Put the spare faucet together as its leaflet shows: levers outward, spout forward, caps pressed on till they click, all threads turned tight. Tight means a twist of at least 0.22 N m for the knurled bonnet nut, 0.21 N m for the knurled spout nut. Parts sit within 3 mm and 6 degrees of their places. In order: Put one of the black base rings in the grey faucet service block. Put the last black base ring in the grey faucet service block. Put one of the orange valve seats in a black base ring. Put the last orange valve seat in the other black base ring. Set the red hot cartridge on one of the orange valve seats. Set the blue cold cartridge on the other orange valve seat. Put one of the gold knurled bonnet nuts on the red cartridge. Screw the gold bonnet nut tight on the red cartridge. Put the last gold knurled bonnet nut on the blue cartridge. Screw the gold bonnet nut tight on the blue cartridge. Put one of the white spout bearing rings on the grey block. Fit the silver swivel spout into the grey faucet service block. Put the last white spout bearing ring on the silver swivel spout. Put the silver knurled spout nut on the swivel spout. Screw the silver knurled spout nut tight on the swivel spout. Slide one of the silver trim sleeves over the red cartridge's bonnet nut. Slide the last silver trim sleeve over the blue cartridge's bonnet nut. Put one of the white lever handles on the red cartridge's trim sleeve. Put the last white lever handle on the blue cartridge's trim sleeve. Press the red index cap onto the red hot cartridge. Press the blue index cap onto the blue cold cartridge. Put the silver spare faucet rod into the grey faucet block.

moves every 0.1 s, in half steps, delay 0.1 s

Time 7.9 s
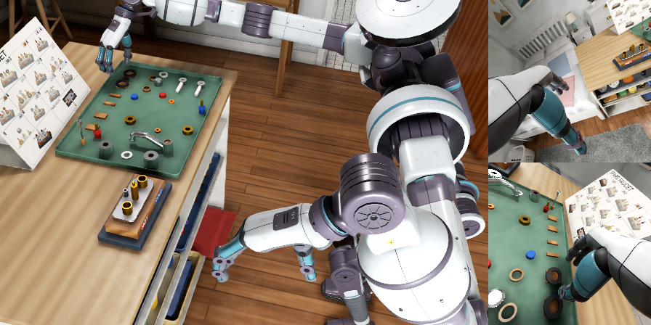C543 R402755634500600500440500420059t521518653i534598655m509598655e525714654 L520677369500600501600500495119t521514652i530370654m506370654e613712363

R500514500
hold
R500500500
hold
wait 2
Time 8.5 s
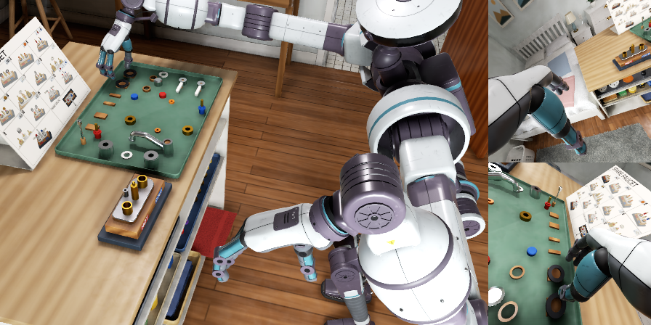C543 R402757634500600501439500420059t521518653i534598655m509598655e525715654 L520677369500600501600500495119t521514652i530370654m506370654e613712363

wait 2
R500500500500498500500
R502506500
R502510498
R502510496
R502508494498500500500
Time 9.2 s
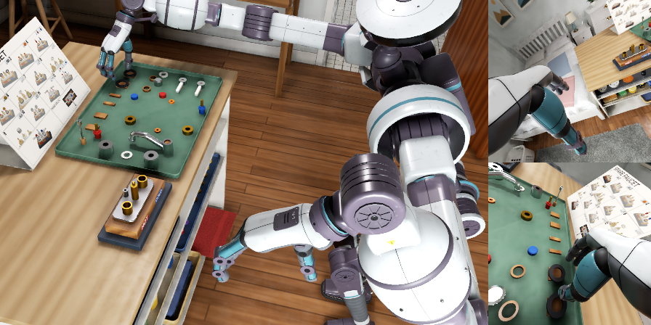C543 R403758633500600501440500420059t521518653i534598655m509598655e526716654 L520677369500600501600500495119t521514652i530370654m506370654e613712363

R505510492
R505510492
R505510492
R504508494
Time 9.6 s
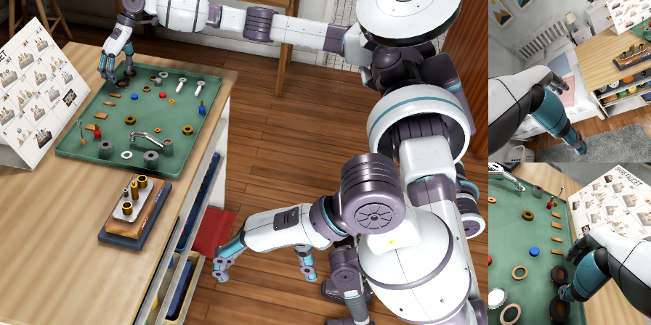C543 R403760632500600500440500420059t521518653i534598655m509598655e527718655 L520677369500600501600500495119t521514652i530370654m506370654e613712363

R504508494
R504508494e506500506
R504510494
R502508494
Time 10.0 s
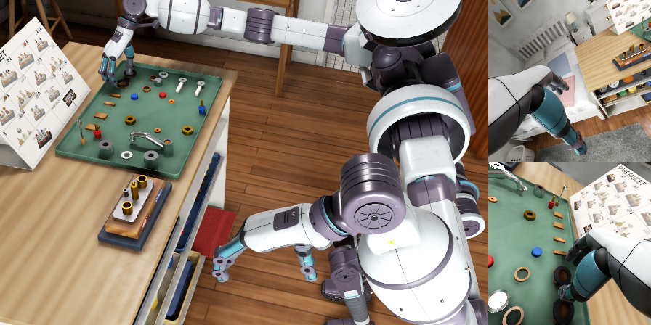C543 R404762631500600500440500420059t521518653i534598655m509598655e528719656 L520677369500600501600500495119t521514652i530370654m506370654e613712363

R502512494
R502512496
R502512498
R500510500
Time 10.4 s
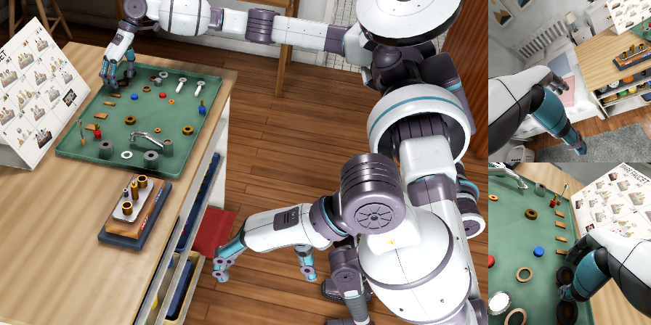C543 R405765630500600500440500420059t521518653i534598655m509598655e528720657 L520677369500600501600500495119t521514652i530370654m506370654e613712363

R500508500
R500506500
hold
R498502500
